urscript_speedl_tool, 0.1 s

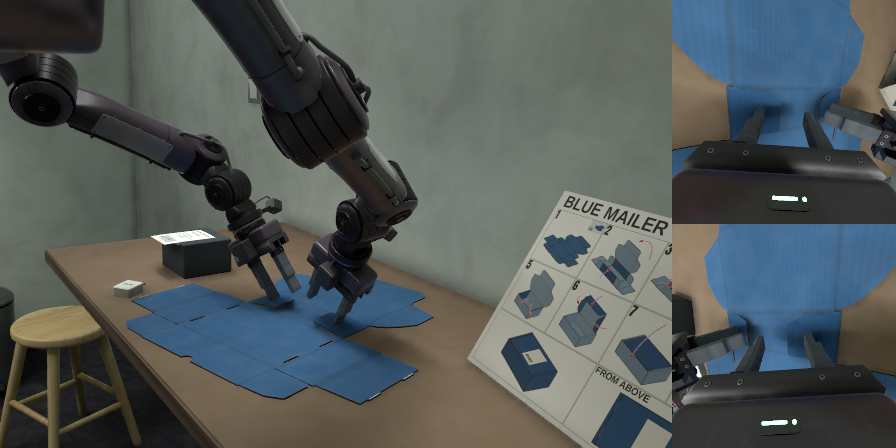R -2 390 1041, -24 85 47, 70 49 -51, 56. L -83 390 1109, 51 85 -15, 63 -49 -60, 56. Base. Camera 427, 1 23 97, 100 -4 0

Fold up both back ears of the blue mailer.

speedl(in_tool([0.031, -0.053, -0.107, -0.41, 0.02, -0.01]), a=5) # right
rq_move(125) # right
speedl(in_tool([0.029, 0.046, -0.099, 0.39, -0.05, 0.07]), a=5) # left
rq_move(126) # left
set_base([0.000, 0.000, 0.00])
